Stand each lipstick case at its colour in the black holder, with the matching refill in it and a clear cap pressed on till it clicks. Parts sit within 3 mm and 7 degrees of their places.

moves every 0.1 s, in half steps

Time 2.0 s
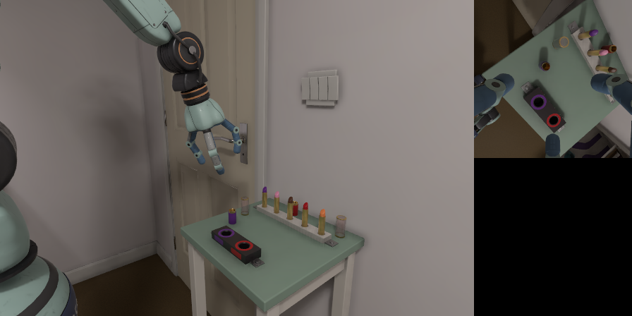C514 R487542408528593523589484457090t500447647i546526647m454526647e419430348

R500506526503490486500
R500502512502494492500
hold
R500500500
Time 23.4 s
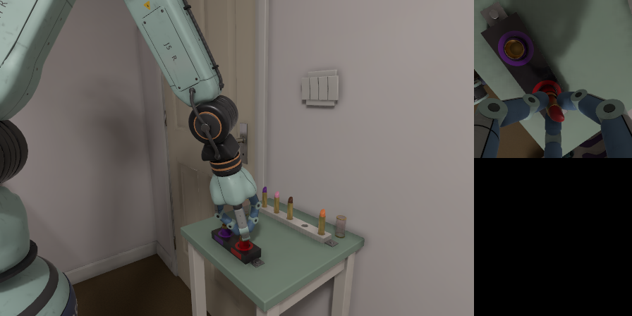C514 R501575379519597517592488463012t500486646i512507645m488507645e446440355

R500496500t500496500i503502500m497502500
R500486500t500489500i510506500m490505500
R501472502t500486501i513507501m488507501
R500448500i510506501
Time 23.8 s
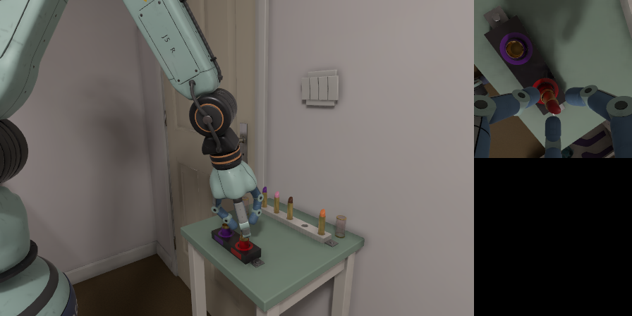C514 R502570379519597517592488463036t500473646i522513646m478513645e444439355

R501428506
R510438539502500499500m498501501
R522458576502500496500
R528482598504500495500i501500500
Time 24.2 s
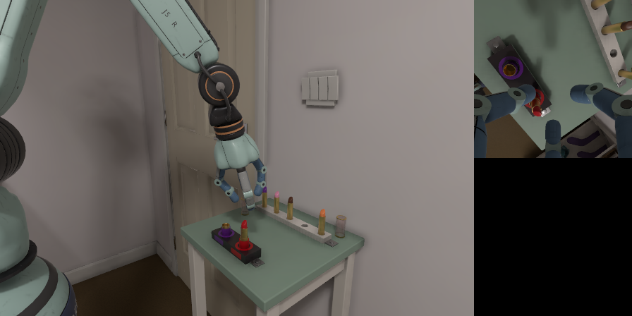C514 R505559389521596518592487463043t500471646i525515646m475515647e436436354

R529494602504500495500m499500500
R528500605506500494500
R528502605506500494500
R528502601506500494500
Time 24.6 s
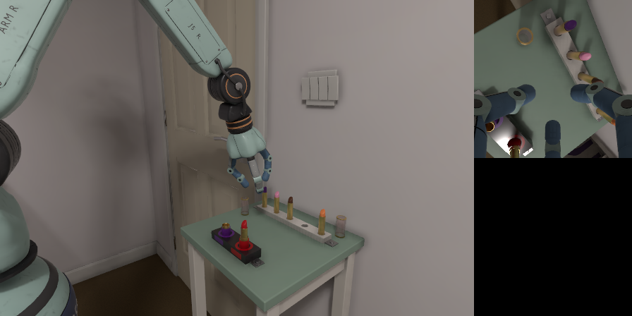C514 R511559412525595521591484462044t500470646i526515646m474515646e442440362

R527504599506500494500
R526510595504500495500
R523516582504500495500
R516522556
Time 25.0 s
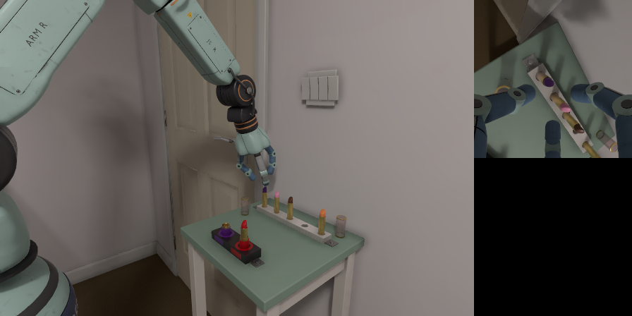C514 R516561430528593523591482461044t500470646i526515646m474515646e448446372

R508524528
R502514511
R499504503
hold
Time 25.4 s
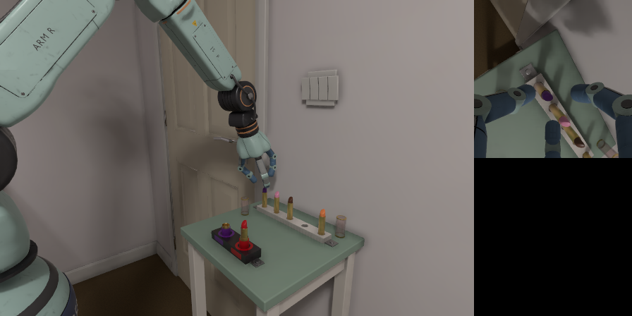C514 R517563433529593523590482461044t500470646i526515646m474515646e450449375

hold
R501516497t500505500i496498500m505497500
R502532496500498500500t500512500i490495500m510494500
R503544498t500512500i490495500m510494500
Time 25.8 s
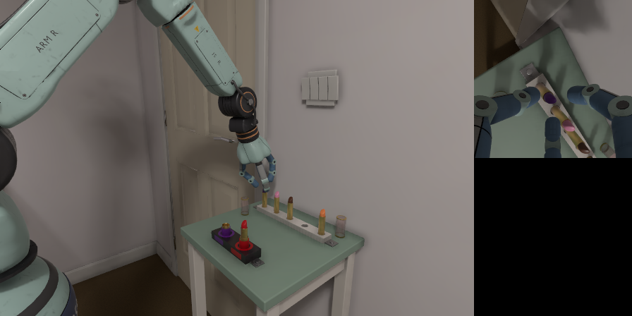C514 R517568432528593524591482462029t500479647i520512646m480511647e451450376

R502546499t500512500i490494500m511494500
R500540500t500505500i492495500m505498500
R498526501t500505500i496497500m505497500
R498512501t500501500i499500500m501499500
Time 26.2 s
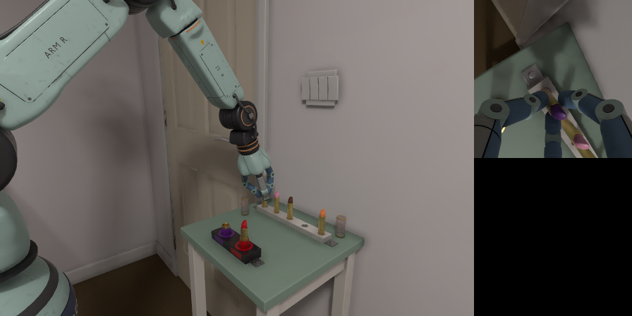C514 R517575432528593524591482462013t500487647i513507647m487508647e455454378

Rt500506497i493496496m508495496
Rt500511494i486492491m515491491
Rt500514492i482489488m519489487
Ri483490489
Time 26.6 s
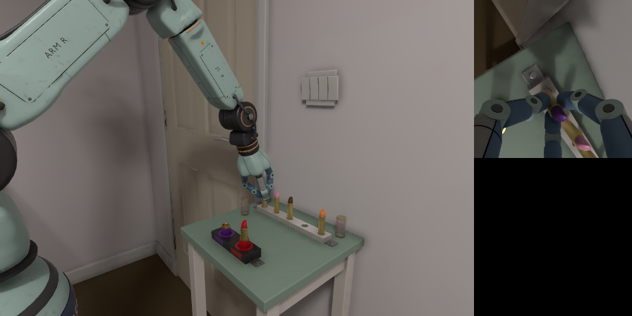C514 R517575432528593523591482462010t500489645i512506646m488507646e455454379

hold
Ri483491490m518490489
R502498499
R502488499
R499476498
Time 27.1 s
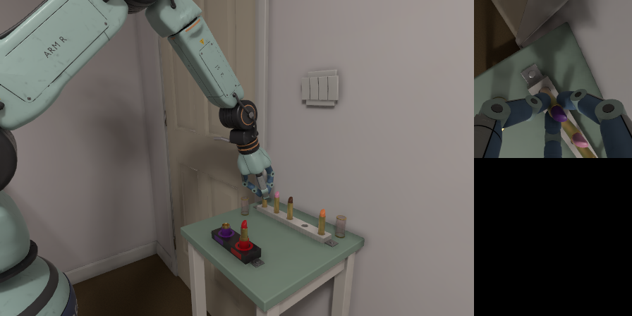C514 R517574432528593524591482462009t500489645i512506646m488507646e455454378

R495458492
R487448480498500501500
R471454454497500502500
R455468429496500505500
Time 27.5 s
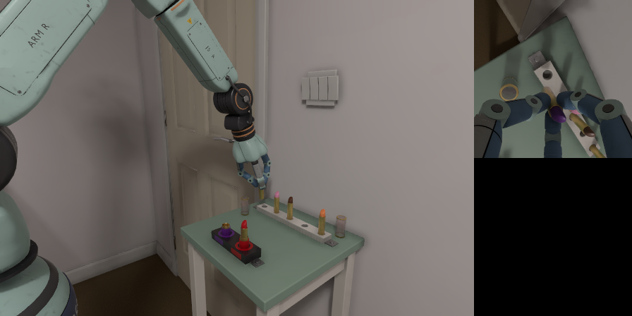C514 R513564425527594522591482463009t500489645i511506646m488507646e449447372

R446480414494500506500
R444490410494500506500
R445498412494500509500
R447502415494502509500
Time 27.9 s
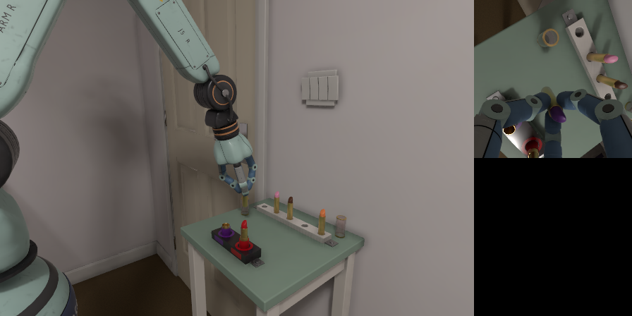C514 R501562406523595519592485463009t500489645i511506645m488507646e440439362

R448502417494502506500
R452500424496500505500
R466500446
R480500468497500502500
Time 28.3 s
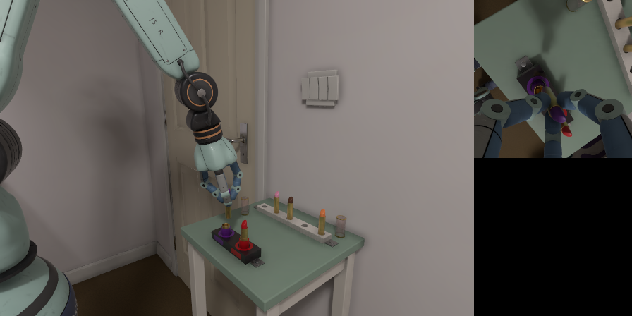C514 R492562392521596517592487463009t500489645i511506645m488507646e433435355

R490502485
hold
hold
hold
R499506503
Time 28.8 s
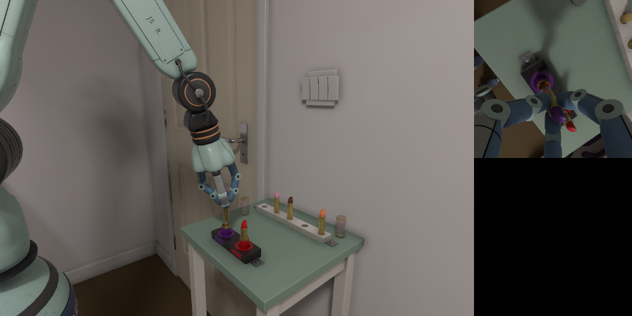C514 R491563391520597516592487463009t500489645i511506645m488507646e432434354

R499512506i483492490
R499518506
R498522501
R500528500
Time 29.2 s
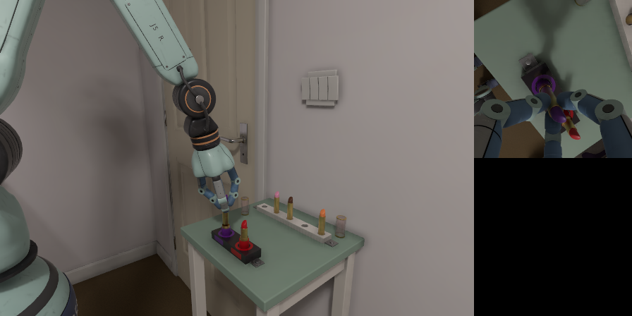C514 R491566392520597516592487463009t500489645i511507645m488507646e435435356

R502530499
R500532500
R500528500t500512494m519491488
R500522500499500498500
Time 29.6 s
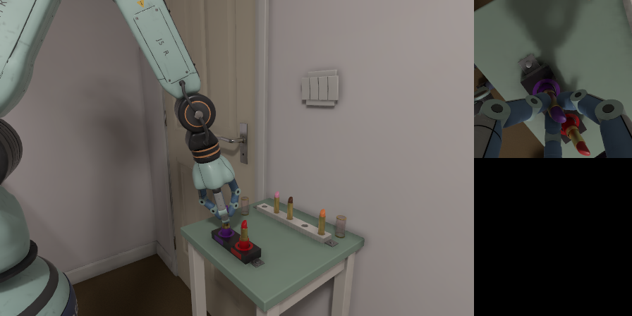C514 R491573392520597516592487463009t500489645i511507646m488507646e440438359

R499514498
hold
R500502500
hold
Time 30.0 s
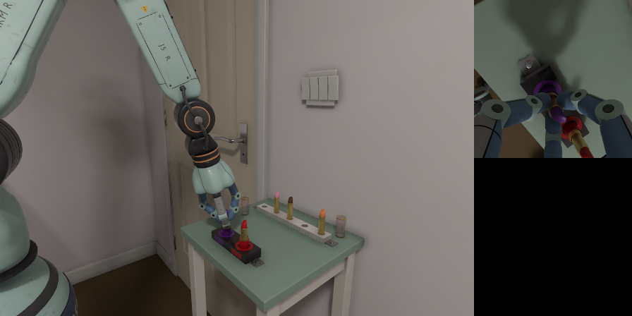C514 R491575392521597516592486463009t500489645i511507646m488507646e441439360

hold
R500498500t500509496i487494493m514493492
R500496500t500503499i495498498m505497498
Rt500499500i501500500m499501500
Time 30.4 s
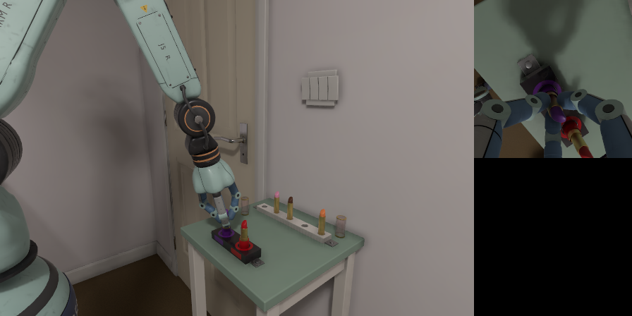C514 R491574392521597516592486463011t500488646i512507646m487507647e441439360

R500496500t500497500i503502500m498502500
R500488500t500495499i504502499m496502499
R500474500t500483500i514508500m486508500
R500452500i512507500m488507500
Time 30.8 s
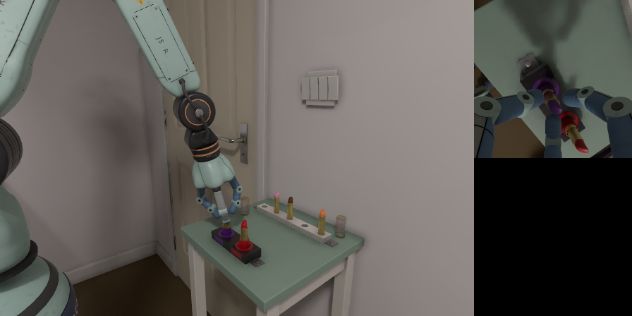C514 R491570392521597516592486463032t500476646i520512646m479512646e439437359

R501434506t500490501i508505501
R511438533i503502501m497501500
R520454563
R529480584503500501500
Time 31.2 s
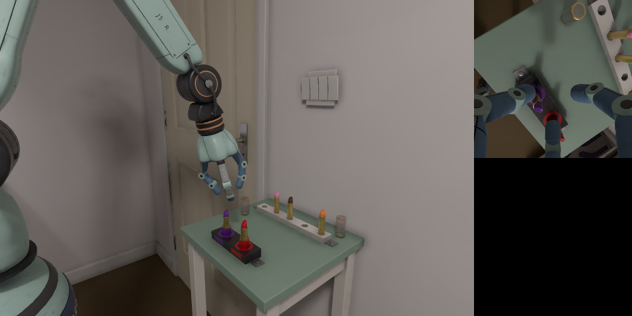C514 R494558401521596516592486463044t500470647i526515647m474515646e432435356

R532498593
R532512596503500498500
R530522592
R525538578503500498500
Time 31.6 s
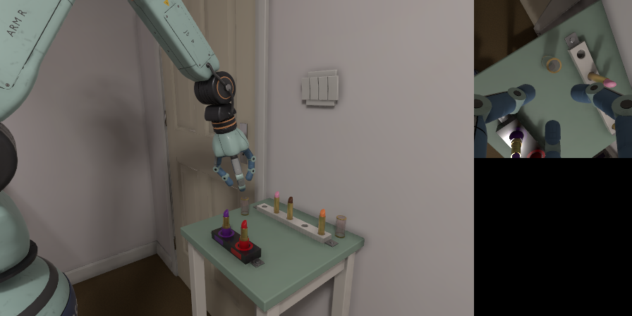C514 R500562421522596517592486463044t500470647i526515647m474515646e440440367

R519548561
R511544536
R504530514
R501516502
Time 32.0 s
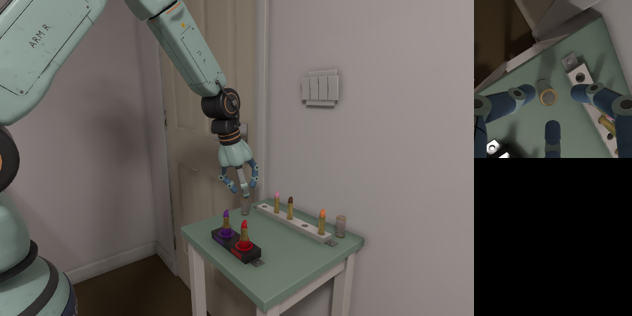C514 R503570428522596518592486463044t500470647i526515647m474515646e447447374

hold
hold
hold
R500514500502502499500t500505500i496497500m504498500
R500528500
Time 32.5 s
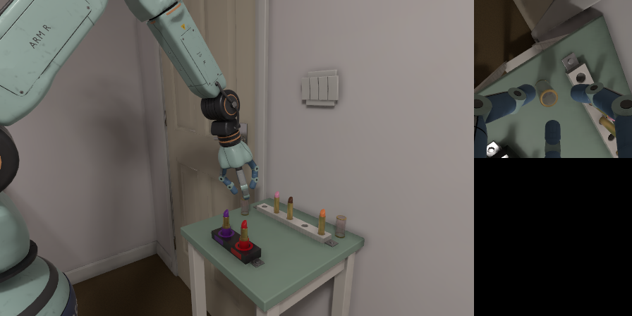C514 R503571427523596518591486462042t500471647i525515647m475514646e447447375

R500538500t500505500i495497500m504498500
R500540500t500505500i495497500m504498500
R500534500t500505500i495498500m504498500
R500522500t500505500i495497500m504498500
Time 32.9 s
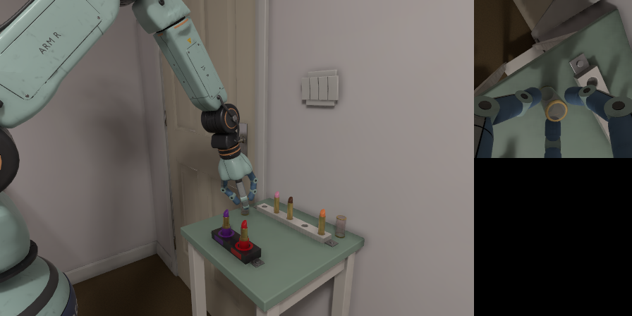C514 R503579427523596518591486462029t500479647i519511647m480512646e451451378

Rt500505500i495497500m504498500
Rt500505500i495497500m504498500
R499500498t500505500i495497500m504498500
Rt500504498i494497497m505497498
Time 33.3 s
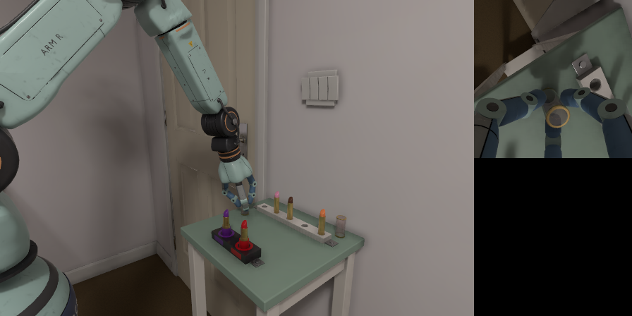C514 R503580427523596518591485462021t500483647i515509648m483510647e451452379

Rt500512493i483490489m515491491
R502498499t500520488i475485481m525485483
R502486499t500521487i474485481m527484481
R499470498t500521488i476487483
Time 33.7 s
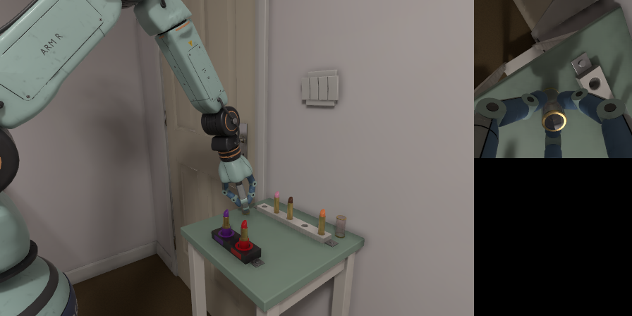C514 R503579427523596518591486462016t500485646i512507645m484510646e451451378

R495446489499500503500i477487484
R490426473496500505500
R484422448494500506500
R476434428493500507500
